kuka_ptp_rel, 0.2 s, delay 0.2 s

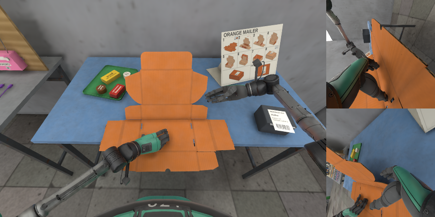R joints 44 37 -32 49 108 -79 22, 535 -232 124, -37 91 -19, 77 18 -61, 90, tips 15 -5 125, 21 99 126, 4 101 125, -13 101 122, -28 101 104. L joints -2 38 -43 114 19 -21 -56, 389 41 8, 77 -4 -63, 1 100 -6, 87, tips 5 2 124, 14 -100 124, 3 -99 125, -12 -101 122, -28 -100 105. Torso joints 325. Base. Head 0 48. Camera 97 0 577, 63 0 -77, 0 -100 0

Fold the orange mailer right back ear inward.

R: PTP_REL {A1 0.97, A2 -0.46, A3 -2.34, A4 0.81, A5 -2.88, A6 0.03, A7 1.82}
R: GRIP(78.7)
R: SET_thumb({thumb_x 0.1, thumb_y 4.1, thumb_z 0.5})
R: SET_index({index_x 0.0, index_y -3.9, index_z 0.9})
R: SET_middle({middle_x 0.1, middle_y -3.0, middle_z 0.0})
R: SET_ring({ring_x 0.0, ring_y -2.0, ring_z 0.0})
R: SET_little({little_x 0.0, little_y -1.1, little_z 0.6})
L: GRIP(88.9)
